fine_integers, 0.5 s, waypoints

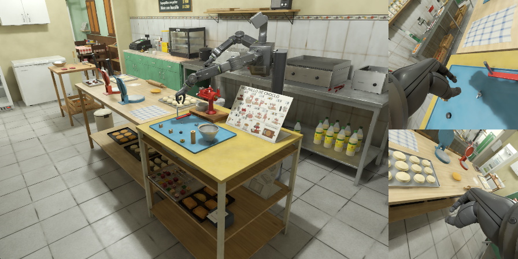R 568 -117 233, 0 1 -100, 99 17 0, 5, tips 13 27 105, 13 52 105, 6 37 62, -8 34 55, -18 33 50. L 510 632 167, 0 0 -100, -93 -37 0, 6, tips 12 -26 104, 13 -52 105, 6 -37 62, -8 -34 55, -18 -33 50. Base. Camera -241 2221 765, 34 -84 -42, -93 -37 -3
56834,-11695,23338,-20218,-24001,-114,495,1263,2665,10479,1328,5189,10543,556,3651,6239,-828,3386,5534,-1777,3260,4977,50969,63198,16743,25944,-17662,-30,566,1212,-2615,10417,1330,-5197,10520,566,-3686,6181,-847,-3386,5525,-1799,-3279,4979,0,0,0

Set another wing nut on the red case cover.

56798,-11654,23374,-20222,-24008,-117,519,1262,2651,10481,1323,5209,10547,555,3652,6249,-830,3385,5597,-1736,3269,4928,50988,63082,14022,25964,-17594,-35,1346,1212,-2115,10417,1230,-5797,10520,563,-3680,6183,-848,-3386,5533,-1756,-3282,4905,-3,1,-2
